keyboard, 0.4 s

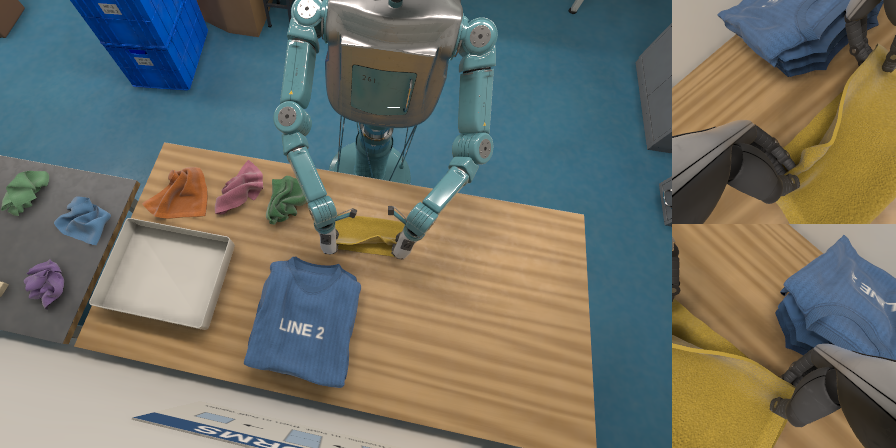R -14 1169 404, 17 89 41, -14 44 -89, 4, tips 15 39 123, 21 58 125, 4 58 125. L 198 1168 391, 0 90 44, 22 -43 87, 6, tips 16 -37 124, 22 -59 125, 4 -58 125. Base. Camera 1982, -1 93 37, 100 1 0

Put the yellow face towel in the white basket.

R> r3 s2 z18 thumb 0 -5 0 index 0 4 0 middle 0 4 0 L> r3 s3 z16 thumb 0 5 0 index 0 -4 0 middle 0 -5 0
